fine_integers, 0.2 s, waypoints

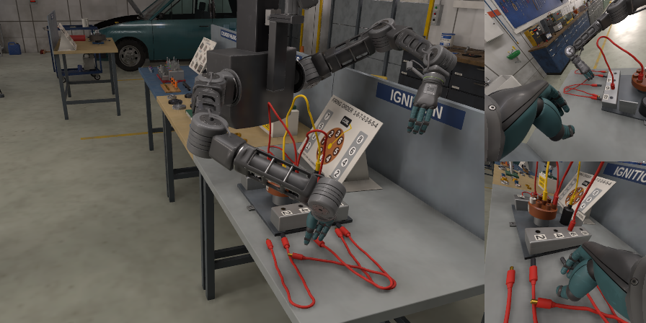R 525 -271 857, -22 -11 -97, -35 94 -3, 25, tips 15 27 124, 21 67 126, 4 67 126, -12 68 121. L 571 132 1110, -12 -5 -99, -41 91 1, 28, tips 15 -25 124, 21 -69 125, 4 -68 125, -13 -68 122. Base. Camera 1126 -1072 1500, -68 62 -39, 66 75 2
52533,-27115,85695,5131,-28604,992,2514,1517,2702,12443,2097,6725,12563,389,6705,12566,-1215,6780,12124,57105,13166,111028,6317,-29436,274,2839,1505,-2509,12414,2093,-6851,12512,412,-6846,12505,-1291,-6821,12183,0,0,0

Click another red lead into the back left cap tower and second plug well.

52860,-28749,85593,7304,-27897,1262,2565,1527,2651,12452,2094,6720,12566,386,6720,12573,-1217,6775,12127,57098,13160,111020,6317,-29432,283,2839,1522,-2516,12416,2050,-6831,12507,405,-6899,12519,-1290,-6838,12188,-5,-6,0
